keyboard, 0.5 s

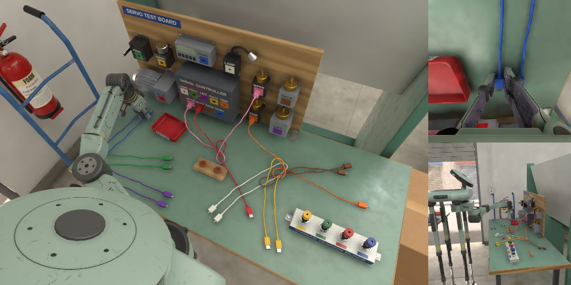R -369 985 836, 13 97 18, -81 0 59, 17. Base. Camera 1008, -5 83 56, 100 6 0

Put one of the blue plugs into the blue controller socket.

> d56 r72 s52 q2 x17
